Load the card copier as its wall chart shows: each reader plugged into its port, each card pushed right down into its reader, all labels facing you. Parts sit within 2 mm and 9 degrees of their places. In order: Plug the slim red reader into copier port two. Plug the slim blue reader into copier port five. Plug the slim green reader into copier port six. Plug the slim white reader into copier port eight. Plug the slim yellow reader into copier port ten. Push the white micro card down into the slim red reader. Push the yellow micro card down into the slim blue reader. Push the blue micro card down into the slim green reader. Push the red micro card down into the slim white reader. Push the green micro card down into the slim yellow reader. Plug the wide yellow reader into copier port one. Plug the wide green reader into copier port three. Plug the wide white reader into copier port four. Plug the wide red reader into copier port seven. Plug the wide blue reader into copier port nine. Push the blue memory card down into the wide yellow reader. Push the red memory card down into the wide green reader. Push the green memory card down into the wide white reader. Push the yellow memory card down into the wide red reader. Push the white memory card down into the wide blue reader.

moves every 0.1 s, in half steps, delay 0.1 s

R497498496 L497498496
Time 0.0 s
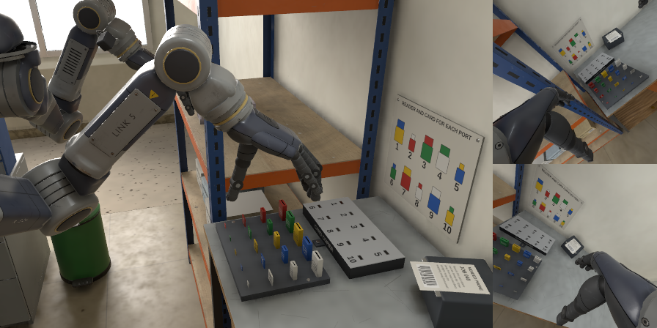C526 R506579389500600500599500516096t515488623i521606624m504606625r487607622l472604602e426580388 L452576472500600500401500484096t515512623i521394624m504394625r487393622l472396602e384586489

Rm500498500
Ri498500500m500481499r500489501l500498501
Ri496500500m500456485r500458494l502476507
Ri495500500m502446462r502437467l506446496
R498500499m502461457r503452448l507440467
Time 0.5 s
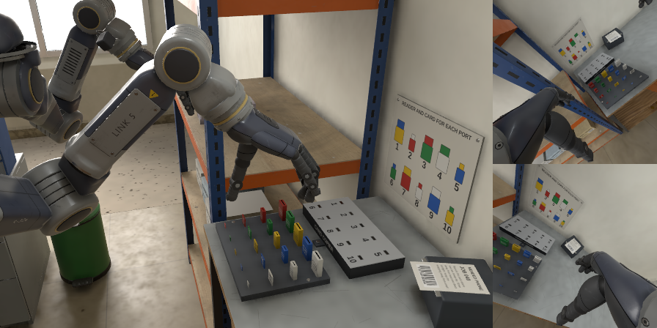C526 R506579389500600500599500516091t515488623i519605624m504582622r487588622l472596606e426580388 L452576472499600500401499484096t515512623i521394624m504394625r487393622l472396602e384586489

Ri498500500m502484471l505464455
Rl501491467
Rm500499494l500501486
Rt500501500i500499500m500500495r500500495l500501495
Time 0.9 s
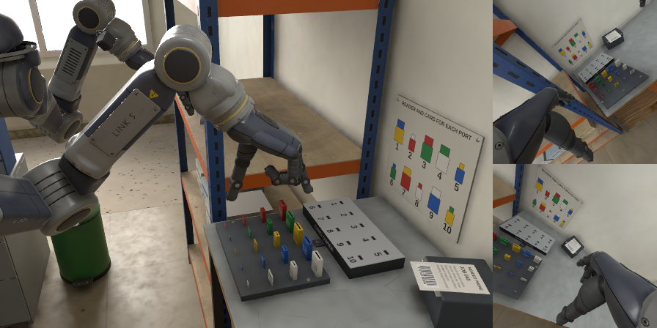C526 R506579389500600500599500516072t515488623i515605624m506543579r490540571l479538565e426580388 L452576472499600500401499484096t515512623i521394624m504394625r487393622l472396602e384586489

R501502489t500509501i500491501l500501497 L497504496
R505506478t500514501i500488501 L494514494e482510490
R510512465502502501500t500515501i500485501 L490520493e473510487
R515518451500504500500t500513500i500486500 L490518493e473510487
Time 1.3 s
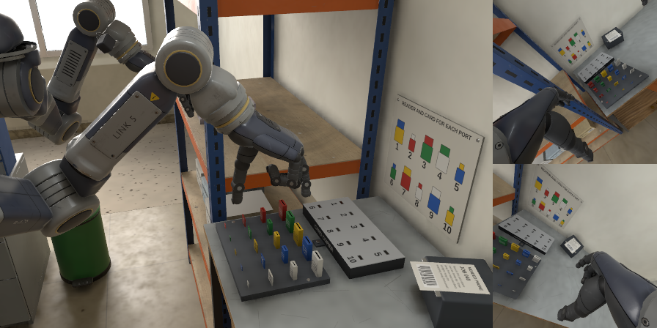C526 R507580387500600500599500516058t515497624i515596625m506543574r490540566l478539560e426581387 L452578472499600500401499484096t515512623i521394624m504394625r487393622l472396602e382586488

R514516458501504498500t500513500i500487500 L492512493e482506490
R506508481t500513500i500488500
Rt500512500i500488500
Rt500510500i500488500
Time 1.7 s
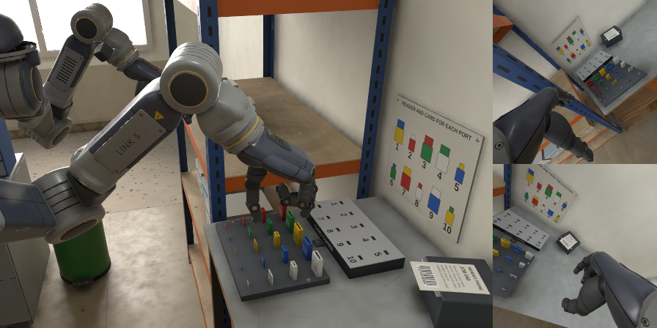C526 R510583380500600501599500514033t515514624i515579625m506543574r490540566l478539560e429583386 L450581471499600500401499484096t515512623i521394624m504394625r487393622l472396602e378588486

Rt500509500i500489500
R497498496t500509500i500495500
Rt500503500i500497500
R497498494t500504500 L497498494
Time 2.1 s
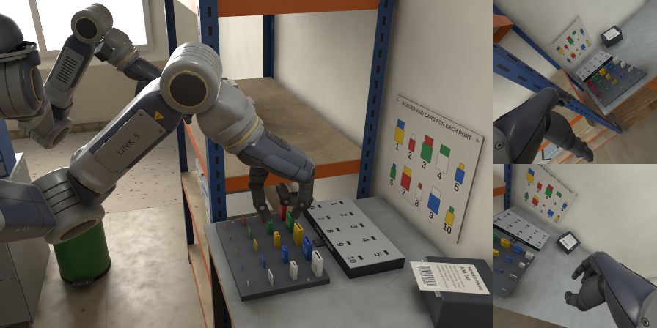C526 R510583380500600500599500514013t515527625i516566625m506543574r490540566l478539560e429583386 L450581471500600500401499484096t515512623i521394624m504394625r487393622l472396602e378588486

R497498494t500505498i500493498l501500499
Rt500501500i500499500l501500500
Rt500505499i500495499
Rt501511497i502489497m500500497r500500497l500500498
